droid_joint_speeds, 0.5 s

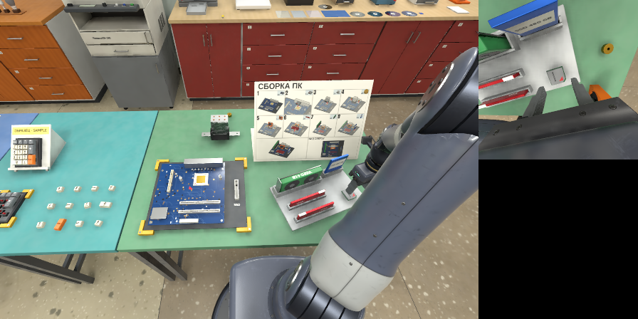R joints 37 32 100 0 47 -57, 378 -237 76, 0 0 -100, 34 -94 0, 52. Torso joints 510. Base. Head 0 52. Camera 16 153 689, 62 0 -79, 0 -100 0

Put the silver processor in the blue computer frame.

[-0.03, 0.17, 0.01, 0.00, -0.18, 0.01, 0.52, 0.000, 0.000, 0.000, 0.000, 0.00, 0.00]
